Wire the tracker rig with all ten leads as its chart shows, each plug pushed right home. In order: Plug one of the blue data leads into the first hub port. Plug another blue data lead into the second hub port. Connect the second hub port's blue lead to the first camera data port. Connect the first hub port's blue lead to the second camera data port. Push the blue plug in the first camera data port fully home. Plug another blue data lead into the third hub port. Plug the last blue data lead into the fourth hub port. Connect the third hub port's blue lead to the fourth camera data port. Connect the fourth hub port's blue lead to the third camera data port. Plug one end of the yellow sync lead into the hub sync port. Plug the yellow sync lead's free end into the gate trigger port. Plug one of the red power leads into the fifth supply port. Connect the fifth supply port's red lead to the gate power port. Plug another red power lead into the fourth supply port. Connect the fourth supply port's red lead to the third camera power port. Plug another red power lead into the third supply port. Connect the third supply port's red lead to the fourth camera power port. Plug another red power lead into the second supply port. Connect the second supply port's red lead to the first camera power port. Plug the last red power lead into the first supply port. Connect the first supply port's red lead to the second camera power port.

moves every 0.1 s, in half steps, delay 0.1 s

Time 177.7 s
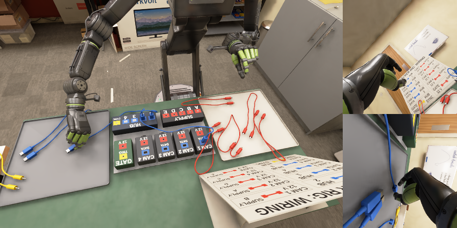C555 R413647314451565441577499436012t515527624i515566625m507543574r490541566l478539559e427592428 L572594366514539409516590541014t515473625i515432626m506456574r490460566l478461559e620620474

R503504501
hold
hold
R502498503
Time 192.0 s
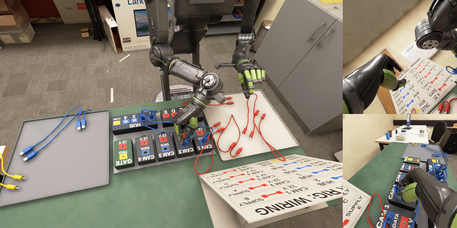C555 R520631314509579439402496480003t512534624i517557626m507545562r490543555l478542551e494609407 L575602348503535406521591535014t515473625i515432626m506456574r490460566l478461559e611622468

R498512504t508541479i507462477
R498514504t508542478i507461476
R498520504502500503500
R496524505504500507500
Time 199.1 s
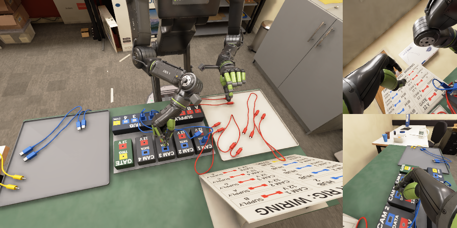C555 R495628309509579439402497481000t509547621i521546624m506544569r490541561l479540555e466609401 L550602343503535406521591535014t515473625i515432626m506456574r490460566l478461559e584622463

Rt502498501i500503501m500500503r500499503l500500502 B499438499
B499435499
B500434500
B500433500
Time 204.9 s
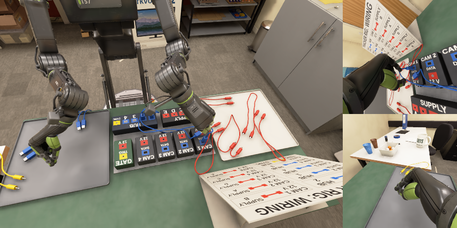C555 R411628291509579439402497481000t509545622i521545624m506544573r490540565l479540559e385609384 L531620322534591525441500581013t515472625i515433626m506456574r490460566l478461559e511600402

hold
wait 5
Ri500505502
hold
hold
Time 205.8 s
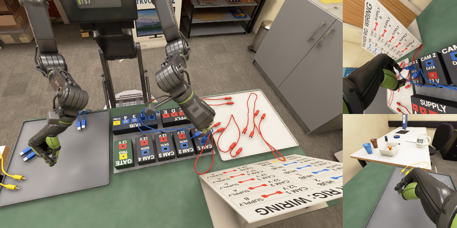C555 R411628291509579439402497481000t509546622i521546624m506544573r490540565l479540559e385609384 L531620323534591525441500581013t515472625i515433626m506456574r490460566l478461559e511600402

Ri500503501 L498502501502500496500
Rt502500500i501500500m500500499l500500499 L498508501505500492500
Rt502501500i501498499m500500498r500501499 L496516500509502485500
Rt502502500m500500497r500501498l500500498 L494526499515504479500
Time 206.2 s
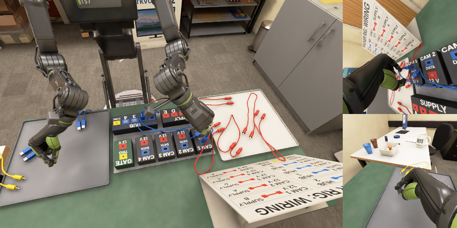C555 R411628291509579439402497481000t510546622i522548625m506544572r490540564l478540558e385609384 L531622323540587528442500581013t515472625i515433626m506456574r490460566l478461559e510600401

Ri500499500m500500497r500500497l501500498 L494532499517504475500
Rr500500497l501500498 L494534499516506473500
Ri499499500 L493534500516506473500
Rm500500499 L494534501516504476500
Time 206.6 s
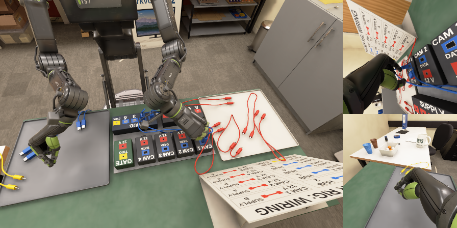C555 R411628291509579439402497481000t510547622i522548625m506544569r490541561l479540556e385609384 L531629322557573538445500583013t515472625i515433626m506456574r490460566l478461559e506599399

Rt502499500i499500500 L496530500512504481500
Rt502498501i499502501m500500501r500500501l500500501 L498526501506502487500
Rm500500503r500500503l500500502 L499520503503500493500
Ri500501500 L499516503
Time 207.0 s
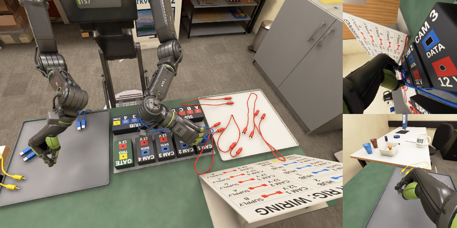C555 R411628291509579439402497481000t509545622i521548625m506544570r490541562l479540556e385609384 L530635322564564541446500584012t515472625i515434626m506456574r490460566l478461559e503599398

Rt502498501i500502501m500500503l500500502 L498510501
Ri500503501m500500502r500500502 L499506503i500500499
Rm500500502l500499502 L501502502
hold
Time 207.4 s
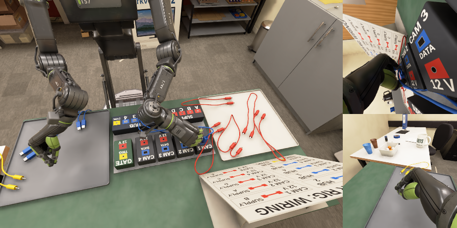C555 R411628291509579439402497481000t509545623i521549625m506544573r490541565l479540558e385609384 L530637322564564541446500584012t515473625i515434625m506456574r490460566l478461559e502600398

Rt502501500i500499500
Ri500498499m500500499r500500499l500500499 Li499498501
Rt502502499m500500498l500501498
Rt502503499i500498499m500500497r500500497l501501498
Rm500500497l501501498
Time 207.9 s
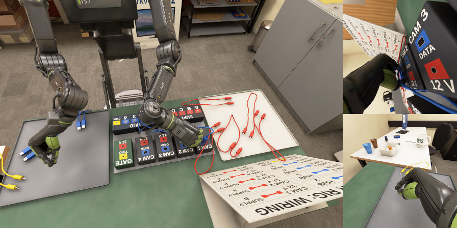C555 R411628291509579439402497481000t510545623i521549625m506544573r490541565l478539558e385609384 L530637322564564541446500584012t515473625i515435625m506456574r490460566l478461559e502599398

Rt502502500m500500497r500500497l500500498
Rr499501498l500500498
Li499498501
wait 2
L502500503i500497500
L502502503
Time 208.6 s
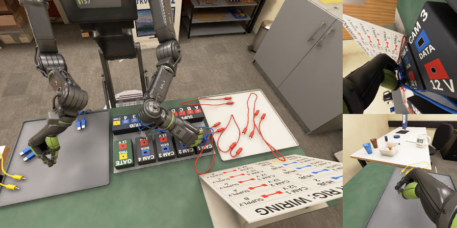C555 R411628291509579439402497481000t510546623i521549625m506544569r490541561l479540555e385609384 L530637322564564541446500584012t515473625i515434626m506456574r490460566l478461559e502600398

hold
hold
Ri501498499 Lt500494500i500504500
L501500502
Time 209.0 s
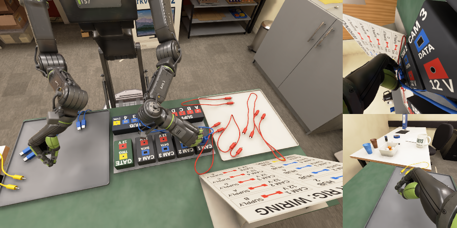C555 R411628291509579439402497481000t510546623i521549625m506544569r490541561l479540555e385609384 L531638322565564541446500584012t514472624i515435625m506456574r490460566l478461559e502600398

Li501505500
Ri499498500 Lt501495500i501506500
Lt501495500i501506500
Lt501498499i501503499
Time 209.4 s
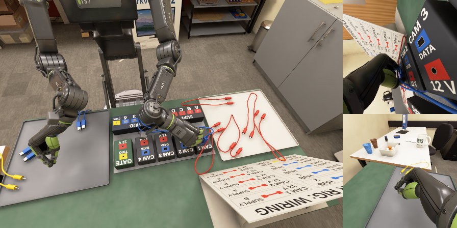C555 R411628291509579439402497481000t510546623i522549625m506544569r490541561l479540555e385609384 L531637322565564541446500584005t515467625i515438626m506456574r490460566l478461559e502599398

Lt501495498i501507497m500500499r500499499l501500499
Rt501498500i499501500m500500501r500500501l500500501 Lt501490497i502511496m500500497r500500497l501499498
Rm500500502r500499502l500500502 Lt501488496i502513496l501500497
Rt501498501i499502501m500500503r500499503 Lm500500497r500500497l501500497
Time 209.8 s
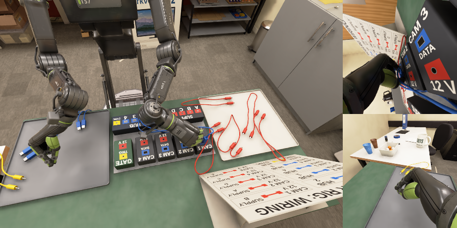C555 R411628291509579439402497481000t510545623i521548625m506544569r490541561l478540556e385609384 L531638322565564541446500584003t515466624i515439625m506456573r490460564l479461558e503600398

Rm500500503r500499503l501499502 Lm500500497r500500497l500500498
Rt502500500i500502501 Lm500500497r500500497l500500498
Rt503504499i501497499r500501500l501500500 Lm500500497r500500497l500500498
Rm500500498r500501498l500501499 Lt502486496i503515495m500500497r500500497l500499498
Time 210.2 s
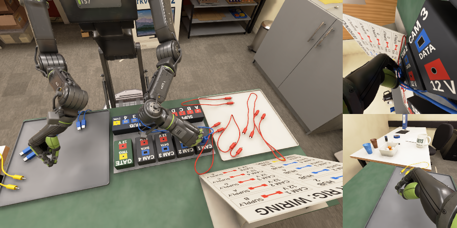C555 R411628291509579439402497481000t509544623i520550626m506544572r490540565l479539558e385609384 L531638322565564541446500584003t515465624i515439626m507456569r490460561l479461555e502600398

Rt502500500i500499500 Lt503477491i505524490m500500497r500499498l500499498
Rt502498501i499503501m500500499r500499500 Lt504471487i506530486m500500497r500499498
Rm500500502r500499502l500499501 L499498503t503473489i505527488m500500497l500499498
Rt502502499i500498499m500500502 L499494503t504472488i506529487m500500497r499499498
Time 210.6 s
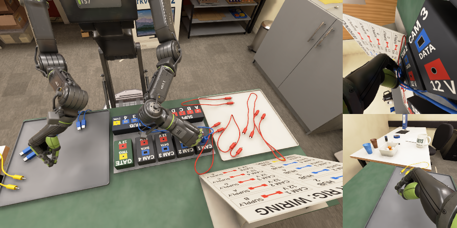C555 R411628291509579439402497481000t510544623i521550625m506544571r490540563l478540557e385609384 L531638322565564541446500584002t515465624i515440625m507456566r491459558l479460553e503600398

Rt502503499m501500500r500501500l501500500 L497486502t504470487i506530486m500499498
Rt502503499i501497499m500500498r500501498l501501499 L498478501t503477491i504524490m500499498l500499499
Rm500500497l501501498 L499468503t502485495i503516495r500499499
Rr500500497l500500498 L499464503i503515495
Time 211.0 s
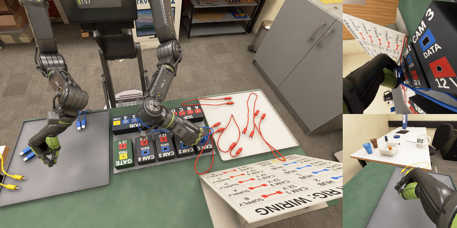C555 R411628291509579439402497481000t510545622i521549625m506544571r490541563l479540557e385609384 L531635322564564541446500584003t514465624i516440625m507455563r490459557l478459551e503599398

Ri499498499m500500498l500500498 L498470501r500498499
Rt502502500 L501478502t502485495
Rr500501499 L501488502
hold
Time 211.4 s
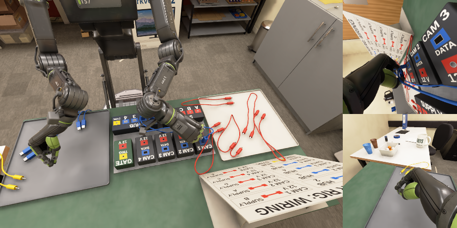C555 R411628291509579439402497481000t510545623i521549625m506544569r490541561l479540555e385609384 L531629322564565541446500584003t514465624i517440626m507455562r490457556l478458551e504599398

hold
R508494502502496503500t502500500i501499500 L493496497498498504500
R521490503504490507500t502492501i500505502m500500502r500500502l500500502 L486494492495494508500
R537484503506484513500t502484501i499513502m500500505r500500503l500500503 L476494484490488514500
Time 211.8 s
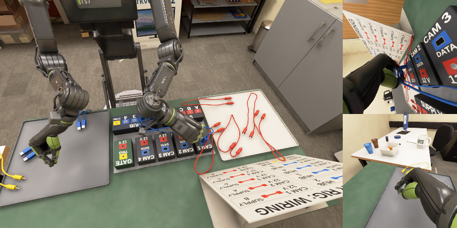C555 R412628292509580440402495479000t510545623i522549625m506544569r490541561l479540555e385609384 L530629321563566541445500583003t514465624i517440626m507455562r490457556l478458551e504598397

R550482504507478519500t501482501i498517501m500500505r500501503 L469494477484482519500
R555480506509474523500t501487500i498514500m500500504r500500502 L471494476482480520500
R555478506508474524500t501494500r500500502l500500501 L474494481480480522500
R550480504504472521500i498504499 L484494489479480520500
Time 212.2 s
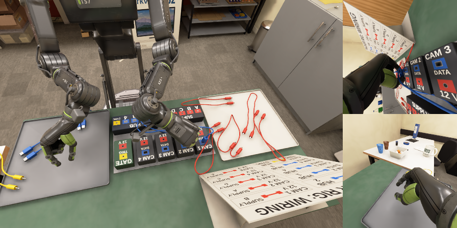C555 R423625292507584447409483462012t512528624i520565627m506544574r490542564l478540558e389607382 L523629316547579540434501575003t514465624i517440626m507455562r490457556l478458551e499594392

R544482506503470520500t501500500r500499501l500500501 L493494497478480518500
R535486507502470518500t501500500i498500499r500499501 L498494501478480518500
R528488504498470515500i498500499l501499501e484498493 L500494504478480518500
R523490502497468514500t501500501e477498493 L499494503477480516500
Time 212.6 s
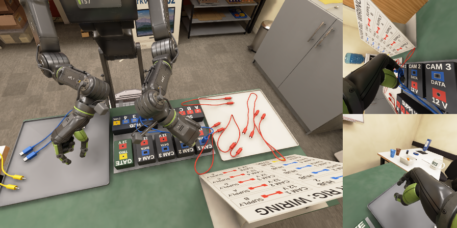C555 R433621294505586449425469441013t513527624i517567625m506544574r490540566l478540559e389605380 L521628315527591531422502563003t514465624i517440626m507455562r490457556l478458551e498594392

R521490503497468511500e476500496 L499498503476480515500
R524490504497468511500t502500500i499500500 L499496503476480515500
R524490504496468512500i499500500 L500496504475480513500
R524490504494468513500t501500500 L500496504474480511500
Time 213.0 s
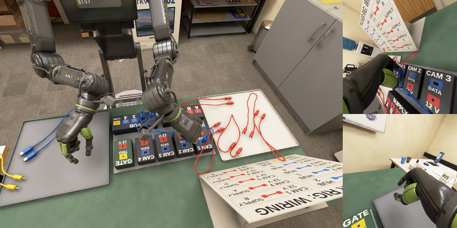C555 R438619294509585449445461426013t515527624i516567625m506544574r490540566l479539560e384605379 L521629314512598516413503549003t514465624i517440626m507455562r490457556l478458551e498597395

R521490503493468511500 L500498504474480511500
R522490505493468511500 L500498504474480511500
R522490505490468511500 L498498504473480510500
R521490503490466511500 L498496504474478507500
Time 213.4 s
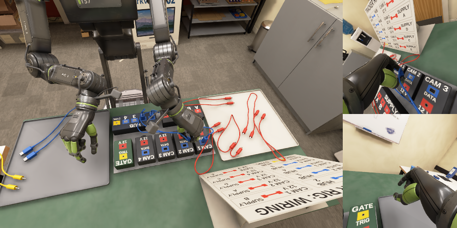C555 R443618295513584447465454418013t515527624i516567625m506544574r490540566l479539560e380605379 L521629314504600500407504536003t514465624i517440626m507455562r490457556l478458551e498601398

R521490503489466509500e465490489 L499498506474478507500e499518517
R521490503489468509500 L498498504473480505500e508518521
R522490505488466507500 L498498504473480505500e514516522
R524490504488466507500 L499498506473478505500e514514522
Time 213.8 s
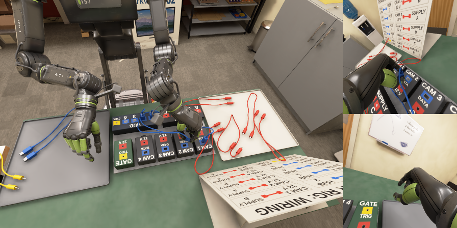C555 R448616295521580444490445417013t515527624i515567625m506544574r490540566l479539560e373604377 L520629314501598479402505520003t514465624i517440626m507455562r490457556l478458551e497605403

R523490502487466506500 L497500507472480503500e514512522
R521490503487466506500 L496500505471480502500e514512522
R518490503486466504500 L498498504472478501500e513510518
R521490503488466503500 L496500505472478501500e512508516
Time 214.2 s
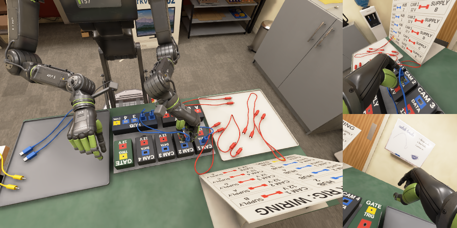C555 R455614295533576443517436425013t515527624i515567625m506544574r490540566l479539560e365600375 L520628314504590457400505501003t514465624i517440626m507455562r490457556l478458551e501609409

R520490502488468503500 L496500505471480499500e512506516
R520490502487468501500 L498500504473480498500e512504512
R519492505486466500500 L498500504475480497500e509504506
R518490503486466500500 L498500504481486495500
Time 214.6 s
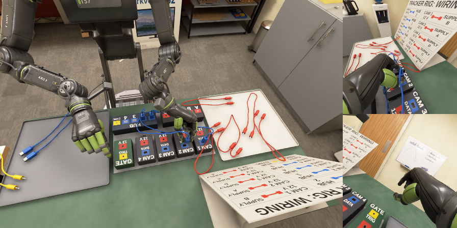C555 R459613296544571445533431436013t515527624i515567625m506544574r490540566l479539560e362598373 L520628314512581442401505486003t514465624i517440626m507455562r490457556l478458551e503610411

R518490503486468500500 L498500504487492498500
R514492503490476499500 L499498503493496500500
R508494502494484499500
R506496501497492499500
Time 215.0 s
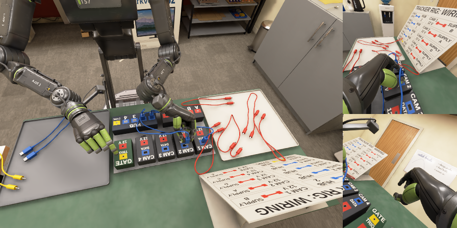C555 R463611296555567449545426451013t515527624i515567625m506544574r490540566l479539560e360595371 L520629314517575436402505480003t514465624i517440626m507455562r490457556l478458551e503611413

R501498502
hold
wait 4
L498498501500498500500
hold
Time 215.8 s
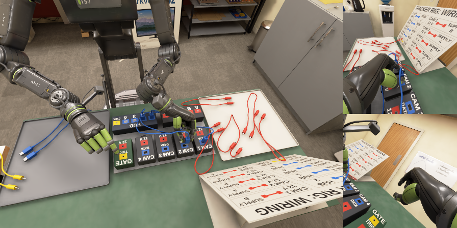C555 R464611296556566450546425452013t515527624i515567625m506544574r490540566l479539560e360595371 L520629314517575436402505480003t514465624i517440626m507455562r490457556l478458551e503611412

hold
hold
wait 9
L494506499491500501500e512498504
L489514497482500502500e520500509
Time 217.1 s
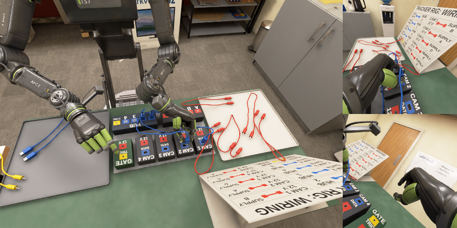C555 R464611296556566450546425452013t515527624i515567625m506544574r490540566l479539560e360595371 L519629314517575436402505479003t514465624i517440626m507455562r490457556l478458551e504611413

L493510500487500501500e512500509
hold
hold
hold
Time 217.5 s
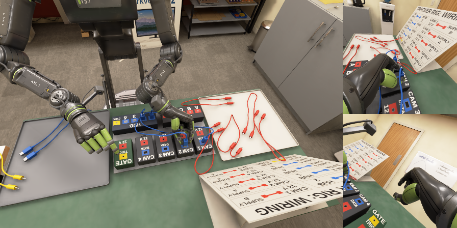C555 R464611296556566450546425452013t515527624i515567625m506544574r490540566l479539560e360595371 L518631313517570430402502479003t514465624i517440626m507455562r490457556l478458551e505611414

hold
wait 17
L500498500506500501500
L499498498511500503500
L499496498518500506500
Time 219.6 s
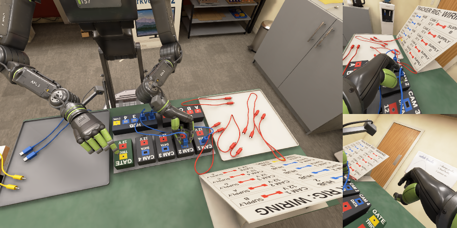C555 R464611296556566450546425452013t515527624i515567625m506544574r490540566l479539560e360595371 L518631313517571432402503479003t514465624i517440626m507455562r490457556l478458551e505611413

L499496498525500506500
L498496497529500505500
L498496497528500506500
L499496498520498506500
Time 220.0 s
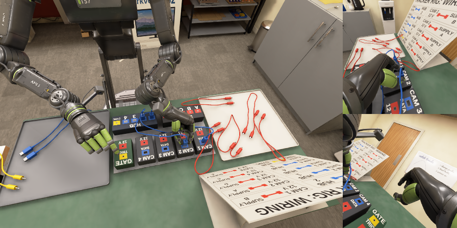C555 R464611296556566450546425452013t515527624i515567625m506544574r490540566l479539560e360595371 L518631312513584447402502480003t514465624i517440626m507455562r490457556l478458551e503606405

L500496500515498505500
L498496501508500502500
hold
hold
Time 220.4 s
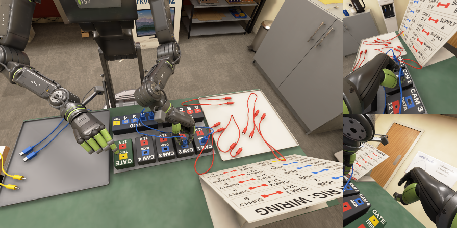C555 R464611296556566450546425452013t515527624i515567625m506544574r490540566l479539560e360595371 L517631312511589455402501479003t514465624i517440626m507455562r490457556l478458551e502604403

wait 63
L501498502
L502500503
L503500505
L501500506
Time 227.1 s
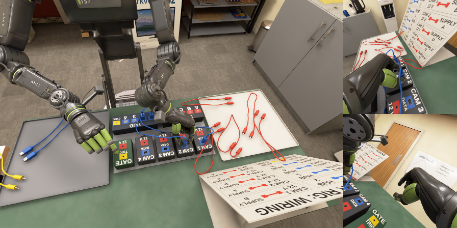C555 R464611296556566450546425452013t515527624i515567625m506544574r490540566l479539560e360595371 L518631312511589455402501479003t514465624i517440626m507455562r490457556l478458551e502604403

L500502504
L499506503501500497500
L499506503
L498506504502500499500t502483495i501517494
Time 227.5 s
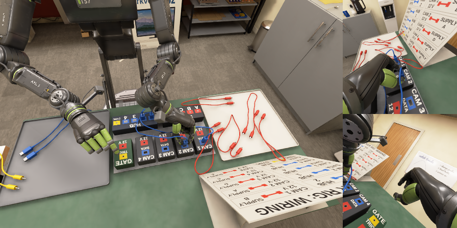C555 R464611296556566450546425452013t515527624i515567625m506544574r490540566l479539560e360595371 L518632313512589455402503479003t514465624i517440626m507455562r490457556l478458551e502605403

L499508503t502480493i502520492
Lt503477491i503523490
Lt503475490i505526489
L498508504t504472488i505529487
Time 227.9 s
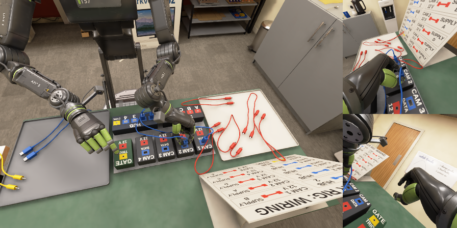C555 R464611296556566450546425452013t515527624i515567625m506544574r490540566l479539560e360595371 L518632313512589455402503479002t515465624i518440626m507455562r490457556l478458551e502605403

Lt504469486i504531484
hold
hold
L499504503i506531485
L499500503501500502500
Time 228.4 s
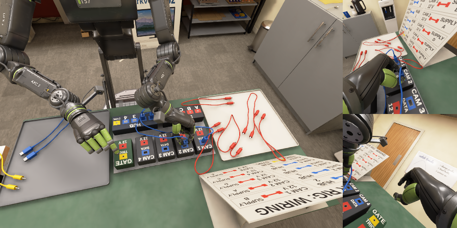C555 R464611296556566450546425452013t515527624i515567625m506544574r490540566l479539560e360595371 L518632313512589455402503479002t515465624i516440626m507455562r490457556l478458551e502605403

L498494504
L498490504499500503500
L497490502t504472488i505528487
L498492504t503480493i503521492
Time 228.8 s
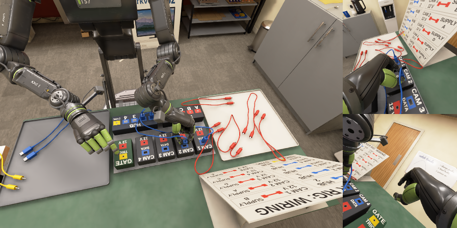C555 R464611296556566450546425452013t515527624i515567625m506544574r490540566l479539560e360595371 L518631313511589455402502479002t514465624i516440626m507455562r490457556l478458551e502605403

Lt503485495i502516494
hold
hold
L498498501
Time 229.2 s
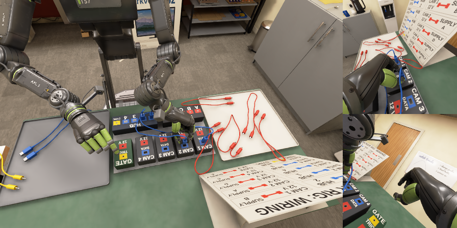C555 R464611296556566450546425452013t515527624i515567625m506544574r490540566l479539560e360595371 L517631313511589455402502479003t514465624i515440626m507455562r490457556l478458551e502605403

hold
hold
hold
L499502503
L499508503
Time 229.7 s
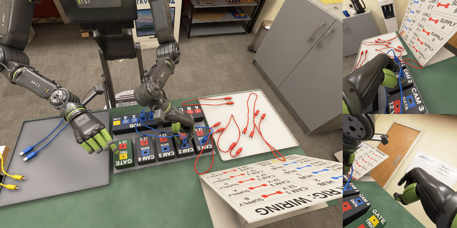C555 R464611296556566450546425452013t515527624i515567625m506544574r490540566l479539560e360595371 L517631313511589455402502479003t514466624i515440626m507455562r490457556l478458551e502605403

L499510503501500497500
L499508503
L500508504502500499500t502482494i503517494
Lt503479492i504520492
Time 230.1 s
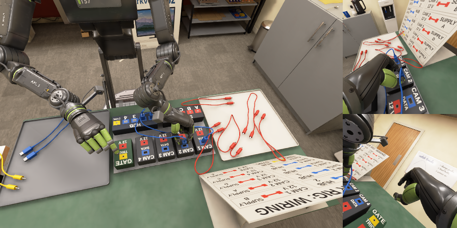C555 R464611296556566450546425452013t515527624i515567625m506544574r490540566l479539560e360595371 L517632313512589455402503479003t515466624i516440626m507455562r490457556l478458551e502605403

Lt503476491i504523491
Lt503474489i504526488
Lt503471487i502529486
L502504503t503470486i501530485
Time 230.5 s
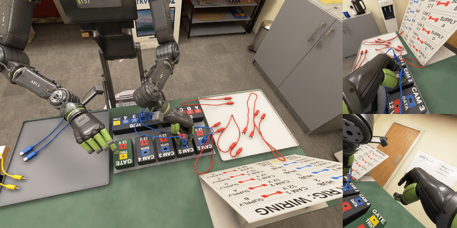C555 R463611296556566450546425452013t515527624i515567625m506544574r490540566l479539560e360595371 L517632313512589455402503479002t515465624i519441626m507455562r490457556l478458551e501605403

Lt504469486i504531484
hold
L502504503
L502502503
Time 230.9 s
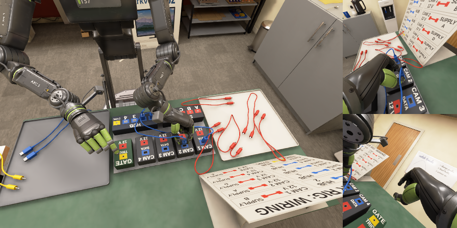C555 R464611296556566450546425452013t515527624i515567625m506544574r490540566l479539560e360595371 L517632313512589455402503479002t514465624i516441626m507455562r490457556l478458551e501605403

L502498503498500501500
L503492505494500501500
L503490505488500500500i505530485
L503490505487500498500t505477491i504523490e512506512
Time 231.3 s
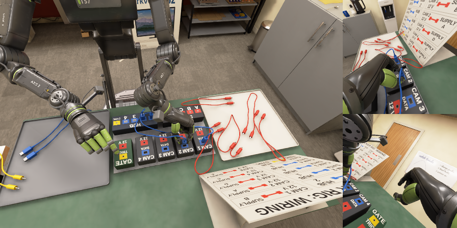C555 R464611296556566450546425452013t515527624i515567625m506544574r490540566l479539560e360595371 L517632313512588454402502479002t513465624i516441626m507455562r490457556l478458551e502606404

L503494505490500499500t504485495i502516494
hold
Li503516495
hold
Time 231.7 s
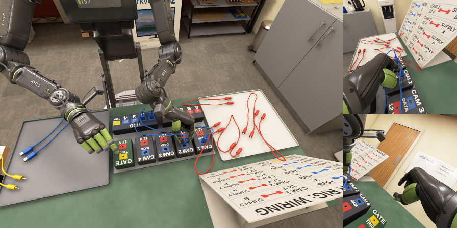C555 R464611296556566450546425452013t515527624i515567625m506544574r490540566l479539560e360595371 L518631313512585448402501479003t513466624i516441626m507455562r490457556l478458551e504607407

hold
hold
hold
hold
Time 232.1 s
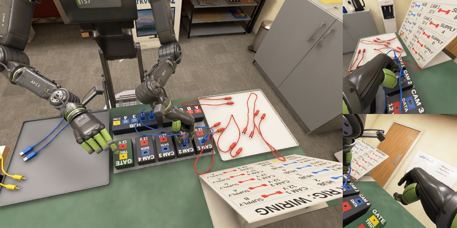C555 R464611296556566450546425452013t515527624i515567625m506544574r490540566l479539560e360595371 L518631313512585448402501479003t514466624i517440626m507455562r490457556l478458551e504607407

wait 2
L501504502
L499508503501500497500
L499510503
L499508503501500497500
L499506503t503482494i502518493
